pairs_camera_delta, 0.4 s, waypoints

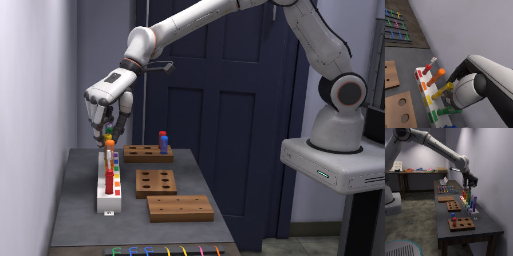R -225 30 1421, -9 96 25, -65 13 -74, 5, tips 22 54 173, 21 97 178, 9 64 89, -14 61 80, -31 60 72. Base. Camera 588, 6 -96 -28

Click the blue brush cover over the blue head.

position x=+3 y=-21 z=-5 grip=+23 thumb thumb_x=+0 thumb_y=-21 thumb_z=+3 index index_x=+0 index_y=+5 index_z=+0 middle middle_x=+0 middle_y=-2 middle_z=+13 ring ring_x=+0 ring_y=-3 ring_z=+11 little little_x=+2 little_y=-4 little_z=+10 | base forward=+0 left=+0 turn_left=+0.0
